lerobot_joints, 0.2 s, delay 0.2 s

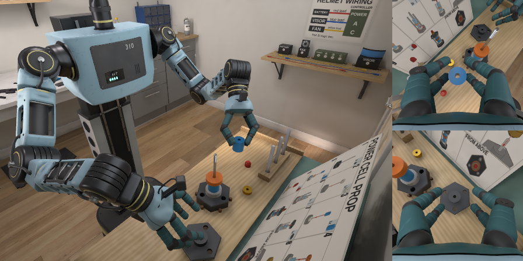R joints 34 30 -17 88 59 -77 59, 614 -207 105, 45 48 -75, 73 -68 0, 52, tips 19 -34 131, 19 34 131, -19 34 131, -19 -34 131. L joints 35 13 -21 102 44 -87 73, 574 59 168, 44 -54 -72, -78 -63 -1, 25, tips 19 21 131, 19 -21 131, -19 -23 131, -19 23 131. Torso joints 691. Base. Camera 814 -416 553, -54 63 -56, 76 65 -1
{"right_j1.pos": 34.2, "right_j2.pos": 30.3, "right_j3.pos": -16.9, "right_j4.pos": 87.7, "right_j5.pos": 58.6, "right_j6.pos": -77.1, "right_j7.pos": 59.4, "right_grip.pos": 47, "right_thumb_x.pos": 18.6, "right_thumb_y.pos": -34.3, "right_thumb_z.pos": 130.7, "right_index_x.pos": 18.6, "right_index_y.pos": 34.0, "right_index_z.pos": 131.1, "right_middle_x.pos": -18.6, "right_middle_y.pos": 33.7, "right_middle_z.pos": 131.2, "right_ring_x.pos": -18.6, "right_ring_y.pos": -34.2, "right_ring_z.pos": 131.1, "left_j1.pos": 35.4, "left_j2.pos": 13.4, "left_j3.pos": -20.7, "left_j4.pos": 101.9, "left_j5.pos": 43.7, "left_j6.pos": -86.7, "left_j7.pos": 73.2, "left_grip.pos": 23, "left_thumb_x.pos": 18.6, "left_thumb_y.pos": 20.9, "left_thumb_z.pos": 130.8, "left_index_x.pos": 18.6, "left_index_y.pos": -20.5, "left_index_z.pos": 131.0, "left_middle_x.pos": -18.6, "left_middle_y.pos": -22.9, "left_middle_z.pos": 131.4, "left_ring_x.pos": -18.6, "left_ring_y.pos": 23.0, "left_ring_z.pos": 131.1, "t1.pos": 691.1, "forward.pos": 0.0, "left.pos": 0.0, "turn_left.pos": 0.0}

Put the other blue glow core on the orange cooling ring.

{"right_j1.pos": 34.3, "right_j2.pos": 30.3, "right_j3.pos": -16.8, "right_j4.pos": 87.7, "right_j5.pos": 58.6, "right_j6.pos": -77.2, "right_j7.pos": 59.4, "right_grip.pos": 46, "right_thumb_x.pos": 18.6, "right_thumb_y.pos": -34.4, "right_thumb_z.pos": 131.2, "right_index_x.pos": 18.6, "right_index_y.pos": 33.6, "right_index_z.pos": 131.5, "right_middle_x.pos": -18.6, "right_middle_y.pos": 33.8, "right_middle_z.pos": 131.4, "right_ring_x.pos": -18.6, "right_ring_y.pos": -33.8, "right_ring_z.pos": 131.5, "left_j1.pos": 45.2, "left_j2.pos": 5.4, "left_j3.pos": -26.6, "left_j4.pos": 102.3, "left_j5.pos": 41.2, "left_j6.pos": -93.9, "left_j7.pos": 83.1, "left_grip.pos": 23, "left_thumb_x.pos": 18.6, "left_thumb_y.pos": 21.2, "left_thumb_z.pos": 130.8, "left_index_x.pos": 18.6, "left_index_y.pos": -20.6, "left_index_z.pos": 130.6, "left_middle_x.pos": -18.6, "left_middle_y.pos": -15.9, "left_middle_z.pos": 130.4, "left_ring_x.pos": -18.6, "left_ring_y.pos": 15.9, "left_ring_z.pos": 130.3, "t1.pos": 690.5, "forward.pos": -0.1, "left.pos": 0.1, "turn_left.pos": 0.0}
